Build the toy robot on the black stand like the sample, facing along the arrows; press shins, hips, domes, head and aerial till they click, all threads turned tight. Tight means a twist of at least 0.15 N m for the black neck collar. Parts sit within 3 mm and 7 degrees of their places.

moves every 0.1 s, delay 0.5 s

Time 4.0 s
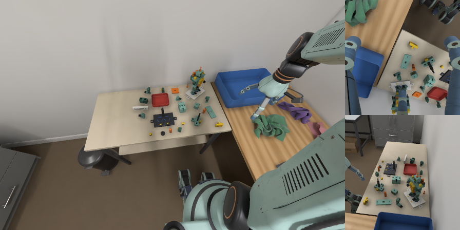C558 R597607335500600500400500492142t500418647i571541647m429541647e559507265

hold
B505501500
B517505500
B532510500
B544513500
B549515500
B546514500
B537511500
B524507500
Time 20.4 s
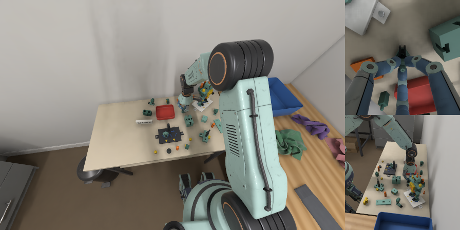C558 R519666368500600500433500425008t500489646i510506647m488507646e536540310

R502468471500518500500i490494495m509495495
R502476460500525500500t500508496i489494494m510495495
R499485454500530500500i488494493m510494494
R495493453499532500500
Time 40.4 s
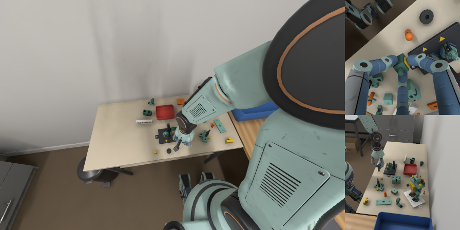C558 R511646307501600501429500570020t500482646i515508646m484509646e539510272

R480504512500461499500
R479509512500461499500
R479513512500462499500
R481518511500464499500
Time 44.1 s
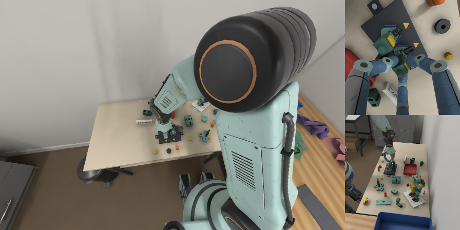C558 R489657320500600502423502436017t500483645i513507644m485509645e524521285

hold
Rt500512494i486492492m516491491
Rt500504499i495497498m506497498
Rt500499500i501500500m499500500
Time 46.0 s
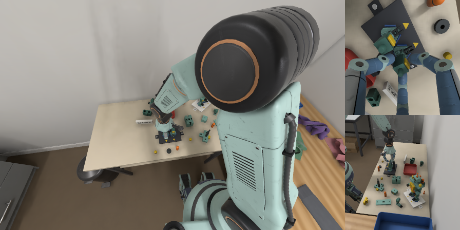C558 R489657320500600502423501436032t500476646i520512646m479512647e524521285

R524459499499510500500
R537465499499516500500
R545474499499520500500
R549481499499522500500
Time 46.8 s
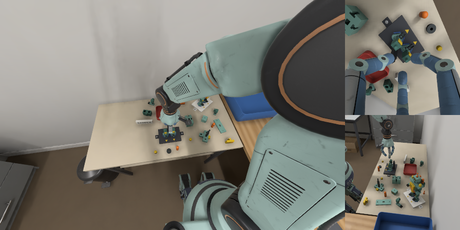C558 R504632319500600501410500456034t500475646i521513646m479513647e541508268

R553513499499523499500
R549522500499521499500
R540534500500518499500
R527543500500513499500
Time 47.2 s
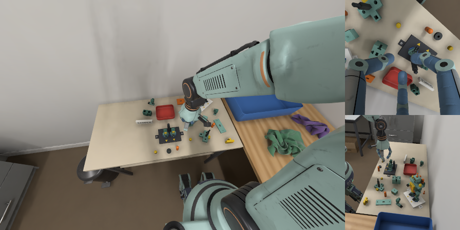C558 R524628320499600501401500486034t500475646i521513646m479513647e549505260

R515548500500507499500
R506547501
R502536500
R501523500
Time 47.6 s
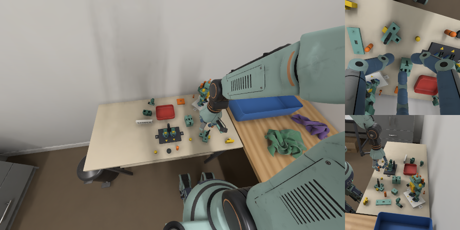C558 R546635320499600500402499519034t500475646i521513646m479513647e551507265

R500512499
hold
R500500500
hold
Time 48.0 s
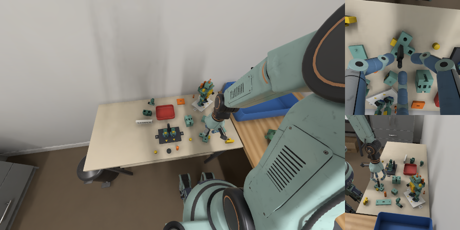C558 R551655320499600499404500528034t500475646i521513646m479513647e552514282

Rt500494500i505503500m495503500
Rt500482500i516509500m484509500
Rt500480500i518510500m482510500
hold
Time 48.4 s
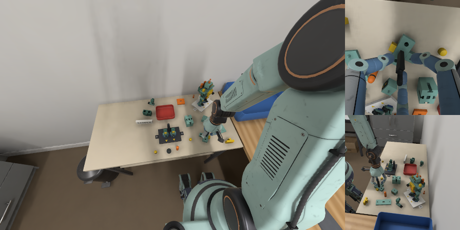C558 R551659320500600500404500528034t500475646i521513646m479513647e552516285

hold
hold
R500501500
R500508500
R500515501500501499500
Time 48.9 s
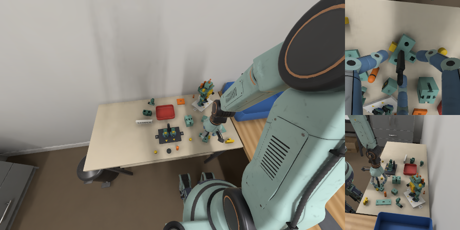C558 R551659320500600500404500528068t500458647i536521647m464521647e552516285

R501521501
R500523500500500500500
R500520500
R500514500
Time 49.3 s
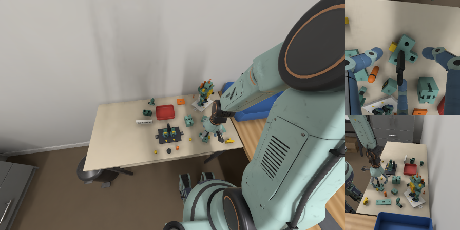C558 R551659320500600500404500528076t500454646i540523646m460523647e552517286

R500508500
hold
hold
hold
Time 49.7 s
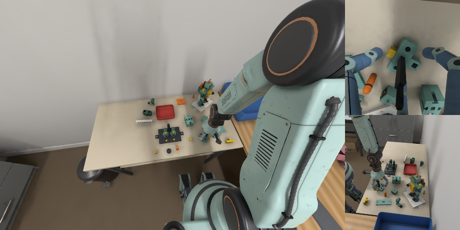C558 R551668320500600500404500528076t500454646i540523646m460523647e552523295

Rt500512500i490494500m510494500
hold
Rt500507500i493496500m507496500
Rt500502499i496498499m505497498
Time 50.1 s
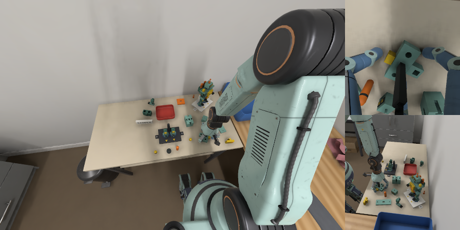C558 R551671320500600500404500528076t500454646i540523646m460523647e551524297

Rt500508498i491494497m510494497
Rt500513496i485490495m515490495
Rt500513496m512491496
Rt500517495i489491496m512489495
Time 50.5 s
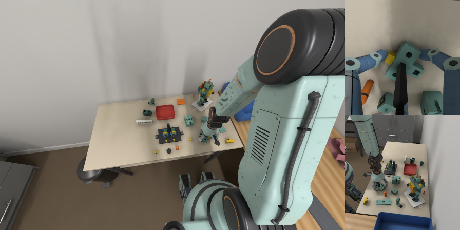C558 R551671320500600500404500528060t500463647i532519647m468519647e552524297

Ri492490497m508490497
Rt500516496i493489497m507490497
Ri493488497m506489497
R499495500500501500500
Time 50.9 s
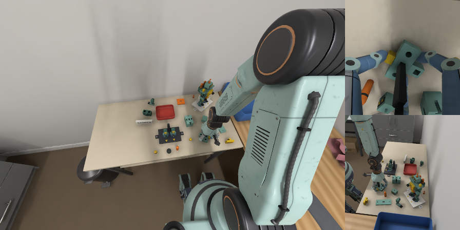C558 R551671320500600500404500528050t500463646i525517645m475517645e551524297

R496487500500503500500i494487497m505488497
R487480500500507500500
R475476501500513500500
R466473502499518500500
R463471502499520500500i495487496m504489497
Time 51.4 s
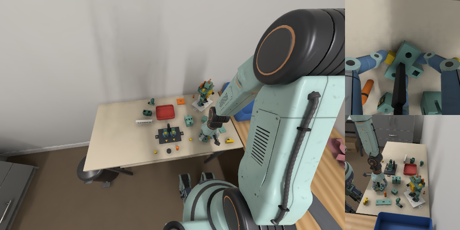C558 R551670320500600500404500529049t500463647i525517645m475516645e551524296

R461472502500522501500
R458472502500523501500i496487496m503489497
R457475502499524501500
R456479503499525501500i497487497m502488498
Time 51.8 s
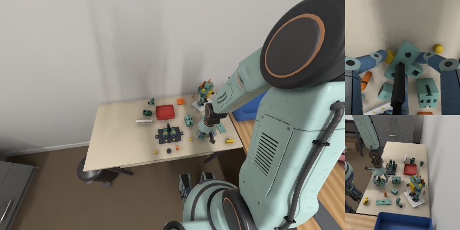C558 R540659320501600500413501549049t500462647i525516646m475516645e547517287

R454484503499525501500
R452488503499526500500
R454492503499525500500
R457494503499524501500
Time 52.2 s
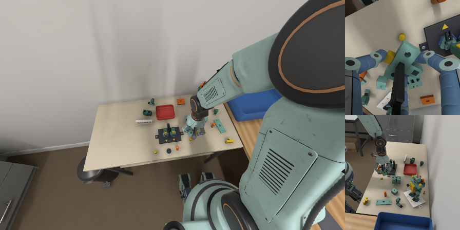C558 R522647321501600500435501576049t500462647i526515645m475515645e543512278

R467500502500518501500
R482508501500510501500
R492510500500505501500
hold
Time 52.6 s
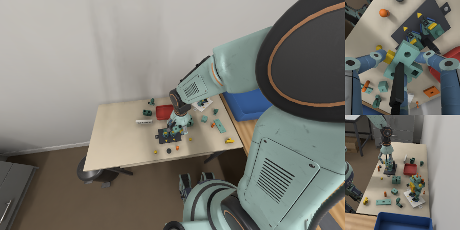C558 R502642322501600498468502595049t500462647i526515645m475515646e536513277

R500501500
hold
hold
R500501501499500500500
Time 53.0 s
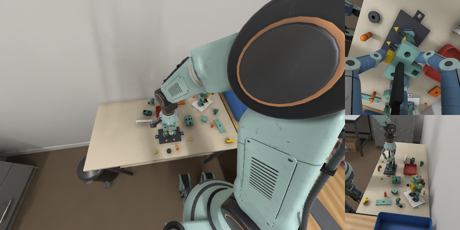C558 R494645322501600498482502598049t500462647i526515645m475515646e531516280

R500501502499501499500
hold
R500500501500500500500
R500502501
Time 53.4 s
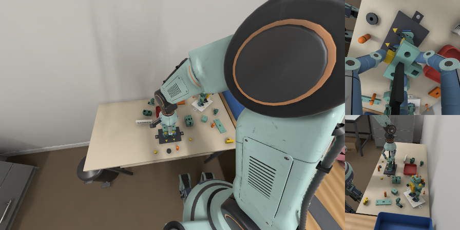C558 R494645322500600498482502598049t500462647i526515645m475515646e531516280

R500504500
R500504500
R500504500
R500504500
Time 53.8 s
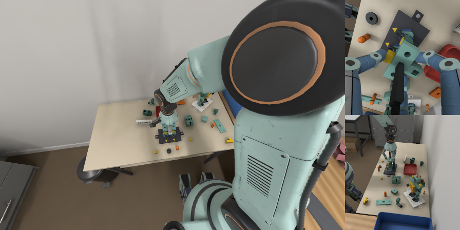C558 R494645323501600497483503599049t500462647i526515645m475515646e531516281

R500504500
R500505500
R500504500
R500502500
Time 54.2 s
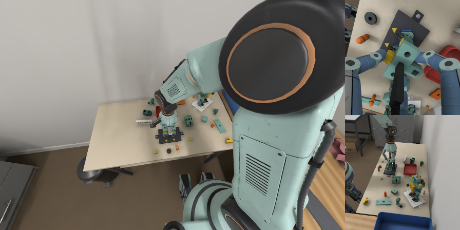C558 R494647323501600497483503599049t500462647i526515645m475515646e530517282

hold
hold
R500503500t500519494i496488497
R500505500
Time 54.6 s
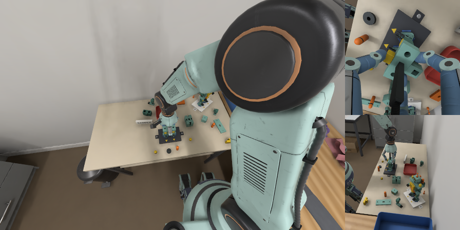C558 R494649323501600497483503599049t500462647i526515645m475515646e529518283

R500506500
R500507500t500520494i495487497m503488497
R500508500t500521493i495486496m504487496
R500510500t500522492i493485495m505486496
R500512500t500522493i483490492m517490492
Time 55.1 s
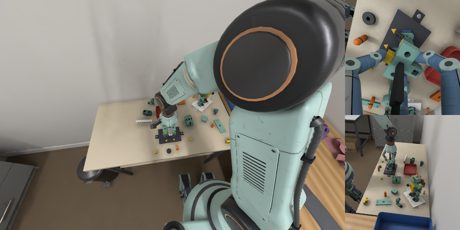C558 R494650323501600497483503599049t500462647i526515645m475515646e529519284

R500513500t500525492i479488490m520488490
R500513500t500529491i476485488m523486488
R500512501t500528491i481485489
R500509501t500525492i486486492m514486492
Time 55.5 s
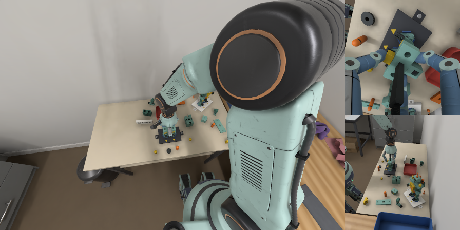C558 R494651323501600497483503599048t500462646i525515645m475514645e528519285

R500505501t500523494i489488494m511488494
R500501501t500520494i492489495m508489495
R500499501t500519495i493490496m507490496
R500499501t500517496i495491497m505492497
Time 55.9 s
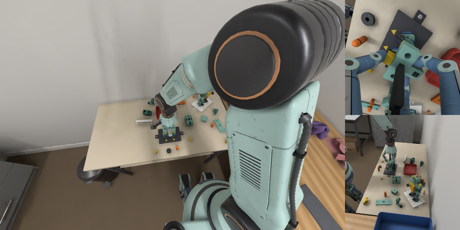C558 R494652323501600496483504598040t500463646i517516643m483516643e528520285

Rt500515497i497492498m503493498
R500499501t500514497i499493498m501493498
Rt500512497i500494499m500494499
Rt500509498i501497499m499497499
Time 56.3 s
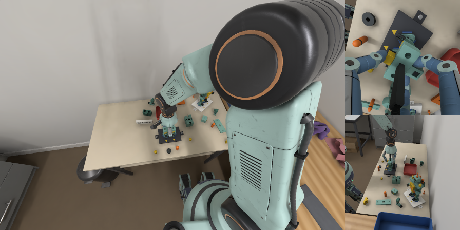C558 R494651322501600496483504598041t500463646i518517644m482516644e529519284

Rt500503500i500499500m500499500
Rt500499500i501500500m499500500
R500500501t500497500i502501500m498501500
Rt500496499i504502500m496502500
Rt500490500i516506502m484507502
Rt500491500i516505502m483505502
Rt500497500i513503502
Rt500503500i507501501m493501501
hold
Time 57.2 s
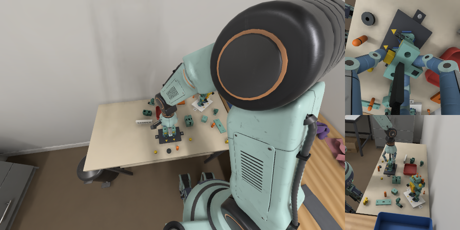C558 R494651323501600497483503599047t500459647i520518644m480517644e529519284

Rm498500500
hold
Rm499500500
Ri501500500
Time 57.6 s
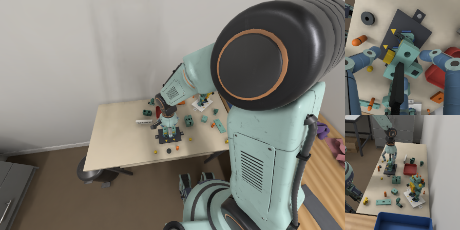C558 R494651323501600497483503599073t500452647i536522646m464522646e529519284

hold
R500499500t500496500i504502500m496502500
R500491500
R502482502t500497500
R512475508
R523474516
R534485524500501500500
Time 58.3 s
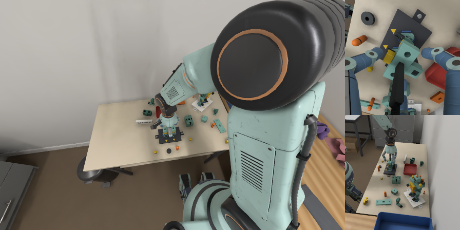C558 R494651323501600497483503599076t500454647i539523647m461523647e529519284

R539499528
R541506531
R539508533501501499500
R535511537
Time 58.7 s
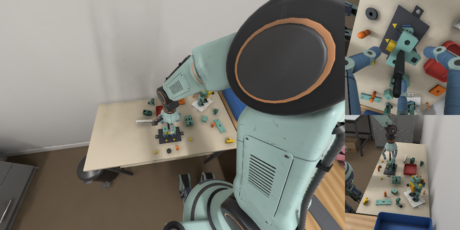C558 R501640328500600498483502599082t500451647i542524647m458524647e534515280

R529514541501501500500
R519517545501501500500
R508520547
R497523546502501499500
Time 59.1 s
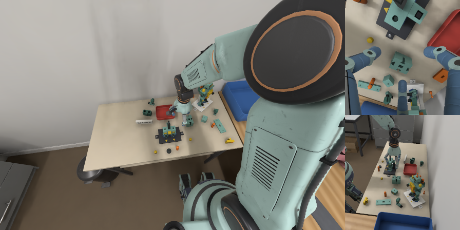C558 R516642340500600497485503599082t500451647i542524647m458524647e540517285

R490524546
R485524545
R483524544501501500500
R483523541
